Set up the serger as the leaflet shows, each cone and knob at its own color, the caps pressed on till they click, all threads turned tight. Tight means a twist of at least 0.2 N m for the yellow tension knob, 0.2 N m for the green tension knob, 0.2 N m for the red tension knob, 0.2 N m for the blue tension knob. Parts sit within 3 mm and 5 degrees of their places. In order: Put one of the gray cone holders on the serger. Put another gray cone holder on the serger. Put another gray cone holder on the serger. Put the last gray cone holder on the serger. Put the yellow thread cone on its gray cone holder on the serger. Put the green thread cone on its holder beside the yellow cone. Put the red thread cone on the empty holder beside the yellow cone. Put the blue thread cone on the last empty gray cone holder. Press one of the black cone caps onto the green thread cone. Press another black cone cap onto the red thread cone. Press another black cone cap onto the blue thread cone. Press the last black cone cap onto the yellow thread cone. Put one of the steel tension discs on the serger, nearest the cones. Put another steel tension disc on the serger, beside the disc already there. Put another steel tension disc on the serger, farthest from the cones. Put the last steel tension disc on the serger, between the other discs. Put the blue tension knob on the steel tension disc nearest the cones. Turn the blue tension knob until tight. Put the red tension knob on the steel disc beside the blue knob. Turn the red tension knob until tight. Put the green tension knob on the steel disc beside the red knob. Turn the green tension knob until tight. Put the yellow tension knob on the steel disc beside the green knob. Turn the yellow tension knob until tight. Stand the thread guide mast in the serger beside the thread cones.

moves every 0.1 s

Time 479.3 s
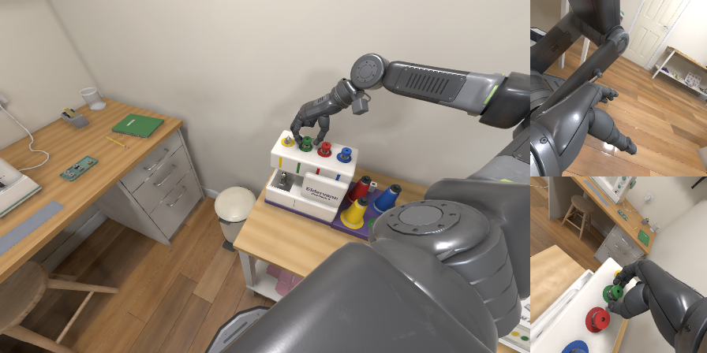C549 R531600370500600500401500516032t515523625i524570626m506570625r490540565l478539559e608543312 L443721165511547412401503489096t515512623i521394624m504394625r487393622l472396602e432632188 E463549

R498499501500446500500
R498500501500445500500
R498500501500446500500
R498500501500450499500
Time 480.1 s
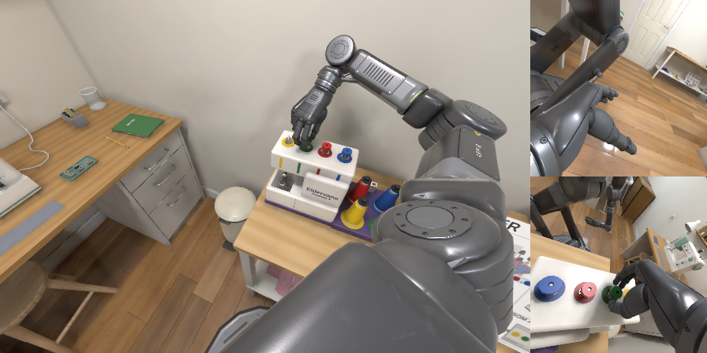C549 R531599370500600500428499430032t515523625i524570626m506570625r490540566l478539559e591563331 L444721164511547412401503489096t515512623i521394624m504394625r487393622l472396602e433632187 E463549

hold
Rt500502500i500499500
R498500500500501500500t500506500i500494500m500495500
R498500500500502500500
R499500500500503500500t500506500i500494500m500495500
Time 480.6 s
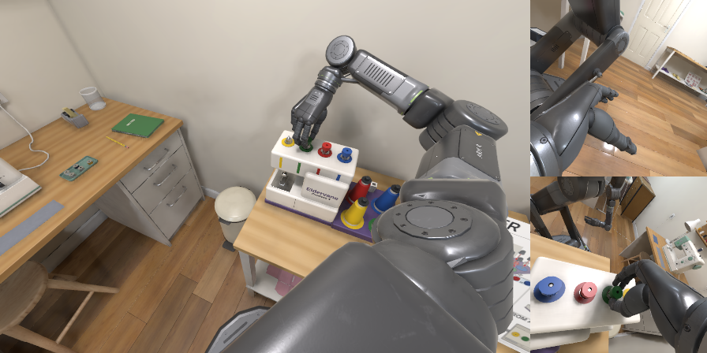C549 R531600370500600500427499431024t515527625i524566626m506566625r490540566l478539559e592563331 L444721164511547412401503489096t515512623i521394624m504394625r487393622l472396602e433632187 E463549

R499500500500503499500t500501500i500496500m500495500
R499499500500503499500t501509498i499495499m500497499
R499500500500506500500t503525491i498488496m499490496r500500497l501500498
R499500500501522500500t505538483i497482493m499484492
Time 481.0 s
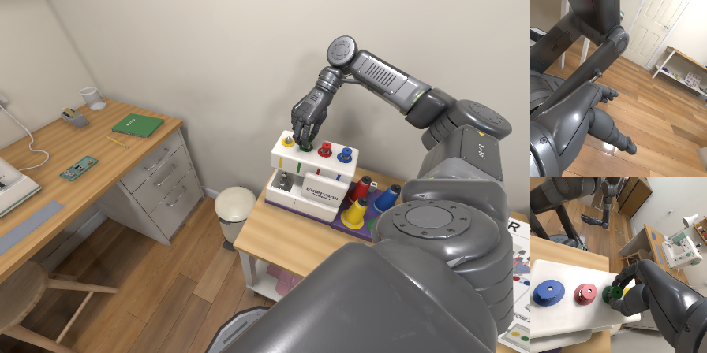C549 R531600370500600499424500435020t514529625i524563626m506564625r490540565l478539559e593562330 L444721164511547412401503489096t515512623i521394624m504394625r487393622l472396602e433632187 E463549

R499499500501541500500t505535484i497483493r500500497l501501497
R499499499500552500500t505534485i497482493m499484493r500500497
R499499499500556500500r500500497l500500498e532459463
R498499499500555500500t505531487i497483494m500485494r500500497l500500498
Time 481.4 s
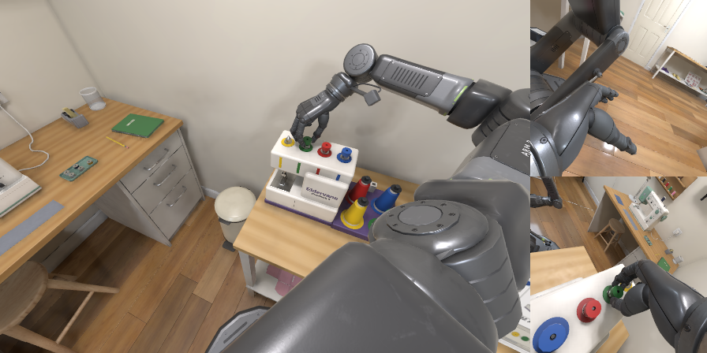C549 R531600370501600500400501492018t514531624i525563625m505564625r490540561l479540556e604549318 L443721164511547412401503489096t515512623i521394624m504394625r487393622l472396602e433632187 E463549

R498499500501553500500t505527489i497485495m500487495r500500497l500500498
R498499500501548501500t505525490i497486495m500488495l500501498e510466476
R498499500501542501500t505523492i497487496m500489496r500501497l500501498
R498499500500538500500t504522492l500501498
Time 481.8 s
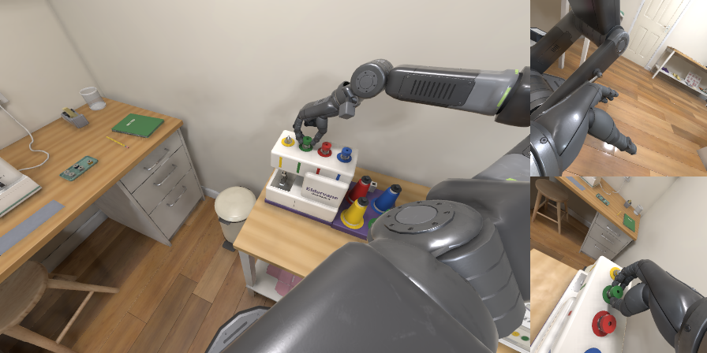C549 R531600370500600500416500554018t514531624i524564625m506564625r490540558l478541553e609537309 L443721165511547412401503489096t515512623i521394624m504394625r487393622l472396602e433632187 E463549

R498500499499538500500t504522493i498488496m500490496l500501498
R498500499500538500500t504521493r500501499e499503502
R498500499500539500500e500521508
R498500500500545500500r500502499
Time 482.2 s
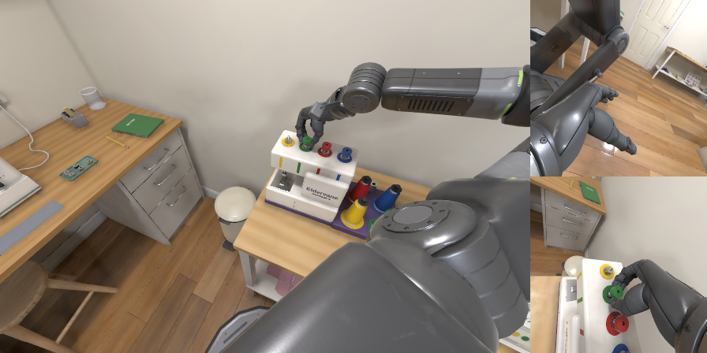C549 R531600370500600500452500588018t514531624i524564625m506564625r490541556l478542551e609537309 L443721164511547412401503489096t515512623i521394624m504394625r487393622l472396602e433632187 E463549

R498500500500552500500t505523492i497487496m500489495
R498499500500556500500t505524491i497486495m500488495
R498499500500553500500t504525491
R498499500500536499500
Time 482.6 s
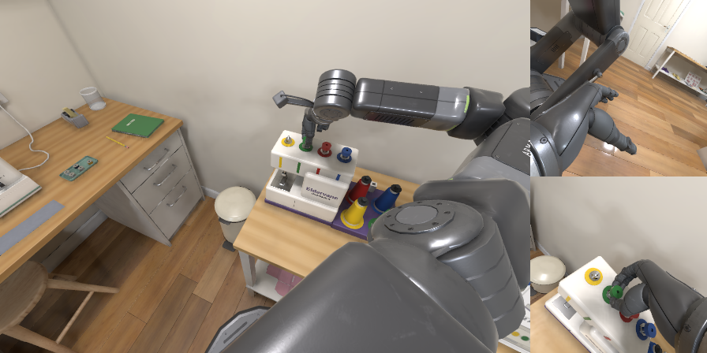C549 R531600370499600500520500598018t515530624i524564625m506564625r490543556l478542551e602554322 L443721165511547412401503489096t515512623i521394624m504394625r487393622l472396602e433632187 E463549

Rt504526490i498485495
R498499500499504499500m499488495
hold
R498499500
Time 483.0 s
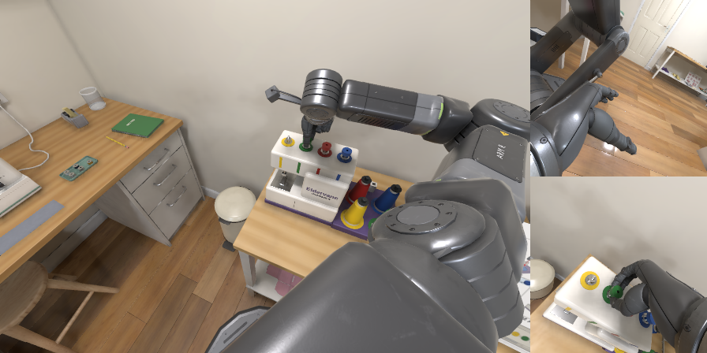C549 R531600370500600500534500594018t514531624i525563625m506564625r490543556l478542551e598559325 L444721164511547412401503489096t515512623i521394624m504394625r487393622l472396602e433632187 E463549

Rt502513496i498493498m500494498
R498499500500498500500t500499500i499500500m501500500
R498499499500497500500i500501500m501501500
R498499499500497500500t500499500i500502500m500501500
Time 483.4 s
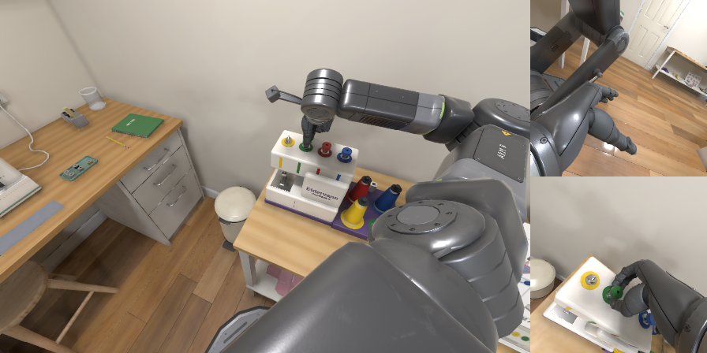C549 R531600369500600500532500595022t514528624i525565626m506566625r490543556l478542551e599558325 L443721164511547412401502489096t515512623i521394624m504394625r487393622l472396602e433632187 E463549

R498499499499486499500t500499500i500502500m500502500
R499500500499467499500t500497500i500502500m500502500
R500500500500452500500t501494500i500504500m500505500r500500503l500499503e530452461
R500499499500446501500t501495500i499503500r500499504
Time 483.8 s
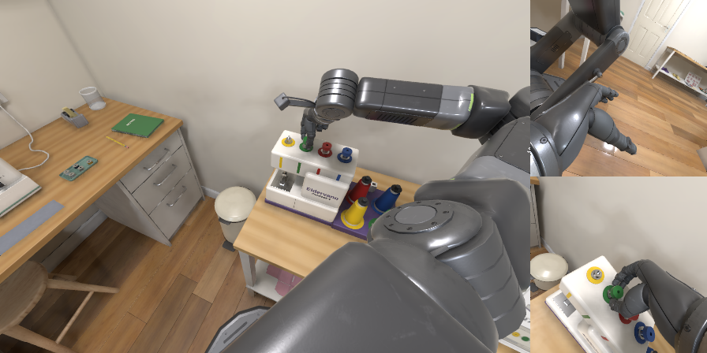C549 R531600369501600499495501600028t514526624i525568626m506569625r490543556l478542551e606547317 L444721164511547412401503489096t515512623i521394624m504394625r487393622l472396602e433632187 E463549

R500498500500448501500m500502500r500498507l501498506e517463467
R500499501500453500500l500499503
R499499502500458501500m500499500r499501503l500500503
R499499503500461501500r500500502l500500502
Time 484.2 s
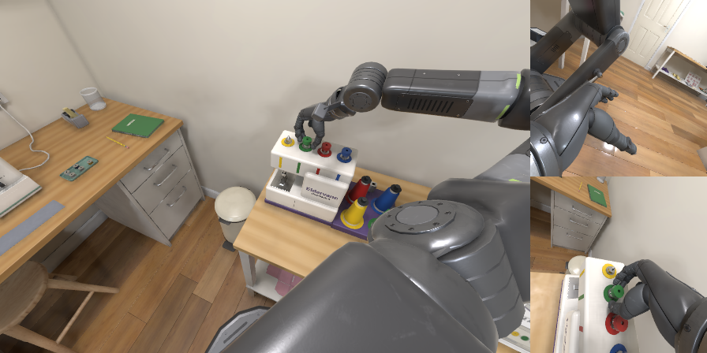C549 R531600369501600499436501577033t515523624i524570626m506571626r490541563l478540557e610537308 L443721165511547412401503489096t515512623i521394624m504394625r487393622l472396602e433632188 E463549

R500499502501462501500r500500502
R499499501501461501500t500501500r500499502
R499499501500457500500l501500501
R498499501500452500500r500499501
